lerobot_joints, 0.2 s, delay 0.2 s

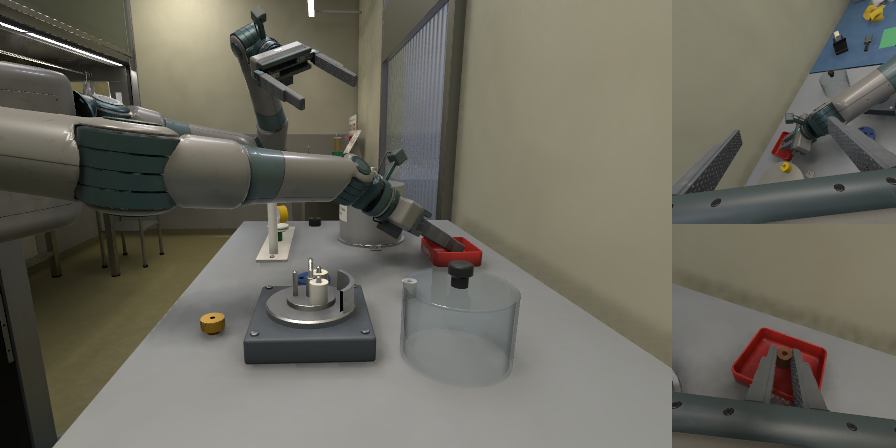R joints 83 -8 -93 54 -138 38 54, 857 254 875, 71 46 -53, 54 -84 0, 21. L joints 67 52 -19 132 -111 90 10, 600 262 1172, 81 -38 -44, -56 -74 -37, 128. Torso joints 595. Base. Camera 822 -513 1088, -25 94 -22, 97 25 0
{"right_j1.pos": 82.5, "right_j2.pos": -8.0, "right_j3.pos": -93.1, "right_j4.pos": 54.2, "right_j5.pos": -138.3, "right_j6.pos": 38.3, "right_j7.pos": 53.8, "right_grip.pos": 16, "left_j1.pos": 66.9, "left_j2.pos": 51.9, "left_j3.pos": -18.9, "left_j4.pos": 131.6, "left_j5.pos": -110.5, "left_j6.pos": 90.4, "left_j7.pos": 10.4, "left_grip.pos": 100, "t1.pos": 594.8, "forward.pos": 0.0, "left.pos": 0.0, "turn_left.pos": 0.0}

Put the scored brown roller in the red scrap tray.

{"right_j1.pos": 82.4, "right_j2.pos": -8.0, "right_j3.pos": -93.1, "right_j4.pos": 54.1, "right_j5.pos": -138.4, "right_j6.pos": 38.2, "right_j7.pos": 53.8, "right_grip.pos": 31, "left_j1.pos": 66.8, "left_j2.pos": 51.9, "left_j3.pos": -18.9, "left_j4.pos": 131.6, "left_j5.pos": -110.5, "left_j6.pos": 90.3, "left_j7.pos": 10.4, "left_grip.pos": 100, "t1.pos": 594.7, "forward.pos": -0.1, "left.pos": 0.1, "turn_left.pos": 0.0}
